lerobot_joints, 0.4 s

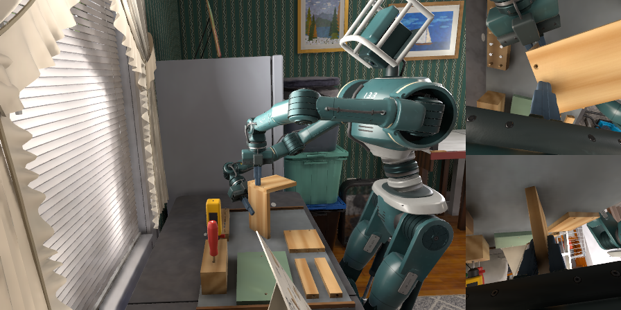R joints 52 18 -57 42 -75 91 -109, 482 -93 835, -42 70 -59, -86 -51 0, 15. L joints 98 -2 -111 73 104 -72 -19, 468 -67 960, 1 0 -100, -100 0 -1, 0. Torso joints 445. Base. Camera 555 1122 1351, 0 -97 -23, -100 1 -4
{"right_j1.pos": 52.0, "right_j2.pos": 18.4, "right_j3.pos": -57.1, "right_j4.pos": 42.0, "right_j5.pos": -75.2, "right_j6.pos": 91.4, "right_j7.pos": -109.3, "right_grip.pos": 13, "left_j1.pos": 97.7, "left_j2.pos": -2.2, "left_j3.pos": -111.2, "left_j4.pos": 72.7, "left_j5.pos": 104.1, "left_j6.pos": -72.1, "left_j7.pos": -19.0, "left_grip.pos": 0, "t1.pos": 445.4, "forward.pos": 0.0, "left.pos": 0.0, "turn_left.pos": 0.0}

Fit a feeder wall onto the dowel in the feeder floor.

{"right_j1.pos": 52.0, "right_j2.pos": 18.5, "right_j3.pos": -57.0, "right_j4.pos": 42.1, "right_j5.pos": -75.1, "right_j6.pos": 91.2, "right_j7.pos": -109.2, "right_grip.pos": 0, "left_j1.pos": 102.4, "left_j2.pos": 3.8, "left_j3.pos": -111.0, "left_j4.pos": 78.1, "left_j5.pos": 105.8, "left_j6.pos": -71.2, "left_j7.pos": -10.3, "left_grip.pos": 36, "t1.pos": 444.1, "forward.pos": -0.1, "left.pos": -0.1, "turn_left.pos": 0.0}
